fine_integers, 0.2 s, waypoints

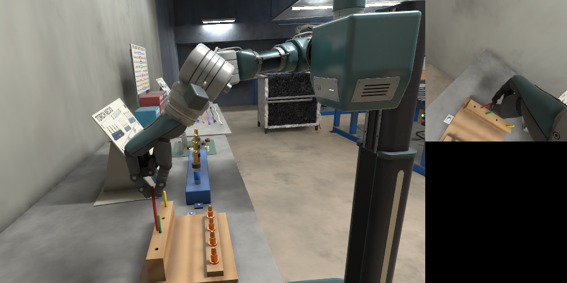R 538 287 972, 1 0 -100, 100 1 1, 0, tips 15 39 125, 16 56 126, 6 44 70, -10 40 63, -21 40 56. Base. Camera 444 707 1180, -4 -96 -29, -100 5 -5
53806,28736,97223,22072,22254,152,0,1491,3947,12490,1631,5636,12566,626,4412,6986,-956,4024,6271,-2137,4009,5644,0,0,0

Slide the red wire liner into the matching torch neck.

53250,25170,101760,22079,22260,326,0,1568,4437,12316,1694,5201,12428,622,4405,6961,-956,4123,6183,-2114,4016,5634,-4,-11,-1
